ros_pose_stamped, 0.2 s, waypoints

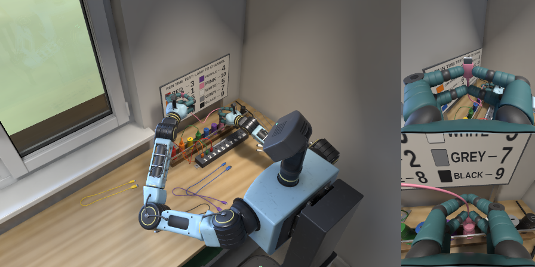R 671 -285 147, 95 -7 -29, -7 -100 0, 0, tips 18 -5 131, 19 5 132, -19 9 132, -19 -7 132. L 612 -8 432, 58 -81 0, -81 -58 0, 10, tips 19 13 108, 19 -14 109, -19 -7 109, -19 6 109. Base. Camera -286 624 1294, 56 -44 -70, -64 -77 -2
right_pose: {position: {x: 0.6708, y: -0.2853, z: 0.1472}, orientation: {x: 0.803, y: -0.030, z: 0.594, w: 0.019}}
right_gripper: {position: 0.0000}
right_thumb: {thumb_x: 0.0184, thumb_y: -0.0051, thumb_z: 0.1314}
right_index: {index_x: 0.0186, index_y: 0.0053, index_z: 0.1325}
right_middle: {middle_x: -0.0186, middle_y: 0.0088, middle_z: 0.1322}
right_ring: {ring_x: -0.0186, ring_y: -0.0073, ring_z: 0.1322}
left_pose: {position: {x: 0.6118, y: -0.0082, z: 0.4324}, orientation: {x: 0.630, y: -0.323, z: 0.629, w: 0.323}}
left_gripper: {position: 0.0100}
left_thumb: {thumb_x: 0.0186, thumb_y: 0.0127, thumb_z: 0.1083}
left_index: {index_x: 0.0186, index_y: -0.0135, index_z: 0.1086}
left_middle: {middle_x: -0.0186, middle_y: -0.0066, middle_z: 0.1089}
left_ring: {ring_x: -0.0186, ring_y: 0.0061, ring_z: 0.1089}
base: {forward: 0.0000, left: 0.0000, turn_left: 0.000}

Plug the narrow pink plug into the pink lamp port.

right_pose: {position: {x: 0.6719, y: -0.2856, z: 0.1386}, orientation: {x: 0.803, y: -0.030, z: 0.594, w: 0.019}}
right_thumb: {thumb_x: 0.0184, thumb_y: 0.0070, thumb_z: 0.1255}
right_index: {index_x: 0.0186, index_y: -0.0141, index_z: 0.1217}
right_middle: {middle_x: -0.0186, middle_y: -0.0102, middle_z: 0.1223}
right_ring: {ring_x: -0.0186, ring_y: 0.0120, ring_z: 0.1228}
left_pose: {position: {x: 0.6122, y: -0.0082, z: 0.4322}, orientation: {x: 0.630, y: -0.323, z: 0.628, w: 0.323}}
left_gripper: {position: 0.0000}
left_thumb: {thumb_x: 0.0186, thumb_y: 0.0109, thumb_z: 0.1079}
left_index: {index_x: 0.0186, index_y: -0.0103, index_z: 0.1069}
left_middle: {middle_x: -0.0186, middle_y: -0.0029, middle_z: 0.1064}
left_ring: {ring_x: -0.0186, ring_y: 0.0024, ring_z: 0.1064}
base: {forward: 0.0001, left: 0.0001, turn_left: 0.000}
